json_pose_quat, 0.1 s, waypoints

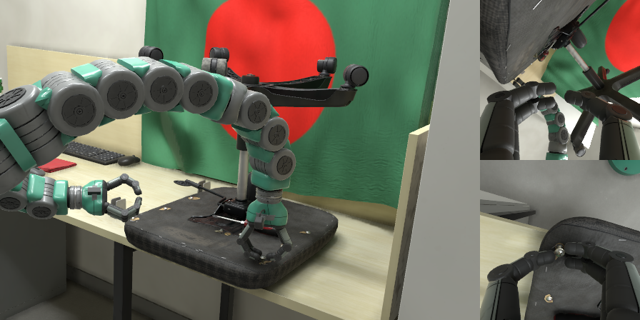R 657 -585 73, 0 0 -100, -14 99 0, 12, tips 0 -15 129, 12 14 130, -12 14 131. L 681 -235 152, 58 -82 1, 58 42 70, 11, tips 0 15 130, 12 -13 131, -12 -14 131. Camera -406 -931 591, 90 36 -25, 39 -92 7
{"right": {"position": [0.657, -0.585, 0.073], "rotation": [0.001, -0.070, 0.998, 0.001], "gripper": 0.012, "thumb": [0.000, -0.015, 0.129], "index": [0.012, 0.014, 0.130], "middle": [-0.012, 0.014, 0.131]}, "left": {"position": [0.681, -0.235, 0.152], "rotation": [0.706, 0.536, 0.458, -0.064], "gripper": 0.011, "thumb": [0.000, 0.015, 0.130], "index": [0.012, -0.013, 0.131], "middle": [-0.012, -0.014, 0.131]}}

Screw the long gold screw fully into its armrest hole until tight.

{"right": {"position": [0.655, -0.584, 0.074], "rotation": [0.001, -0.320, 0.947, 0.001], "gripper": 0.006, "index": [0.012, 0.010, 0.130], "middle": [-0.012, 0.007, 0.131]}, "left": {"position": [0.680, -0.235, 0.152], "rotation": [0.706, 0.535, 0.459, -0.069], "gripper": 0.010, "index": [0.012, -0.014, 0.131]}}
